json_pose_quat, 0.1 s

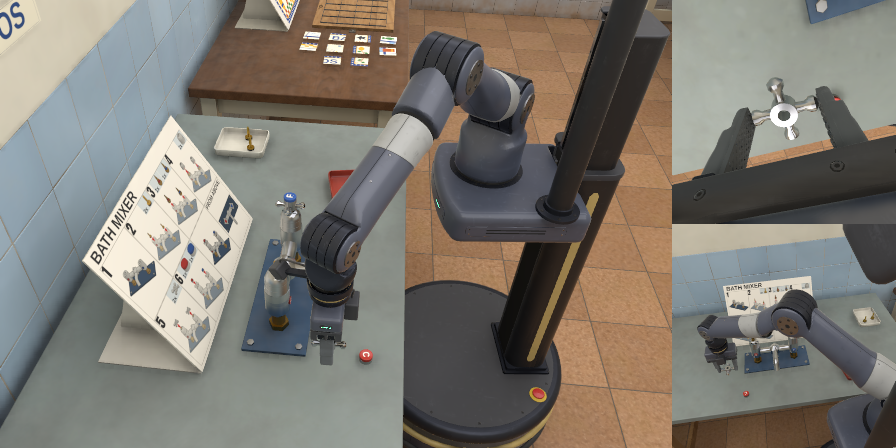R 419 500 935, 0 -1 -100, -10 -99 1, 57. Base. Camera 429 1111 1732, -2 -75 -66, -100 1 2
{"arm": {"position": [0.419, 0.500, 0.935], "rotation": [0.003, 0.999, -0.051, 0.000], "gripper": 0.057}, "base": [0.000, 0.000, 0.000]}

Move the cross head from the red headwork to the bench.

{"arm": {"position": [0.409, 0.512, 0.885], "rotation": [0.000, 0.999, -0.050, 0.001], "gripper": 0.047}}
